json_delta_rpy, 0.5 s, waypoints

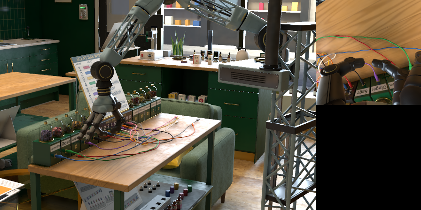R 490 574 979, -9 -6 -99, 16 99 -7, 17, tips 0 -22 158, 30 124 157, 0 19 160, -30 125 157. Base. Camera -1015 1937 1569, 65 -73 -22, -74 -67 2

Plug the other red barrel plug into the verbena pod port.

{"arm": {"position": {"x": -28.7, "y": -41.1, "z": -14.5}, "rotation": {"roll": -7.3, "pitch": 14.3, "yaw": -16.2}, "thumb": {"thumb_x": 0.0, "thumb_y": 0.1, "thumb_z": 0.0}, "index": {"index_x": 0.0, "index_y": -0.2, "index_z": -0.6}, "middle": {"middle_x": 0.0, "middle_y": -0.1, "middle_z": 0.1}, "ring": {"ring_x": 0.0, "ring_y": -0.4, "ring_z": 0.2}}}
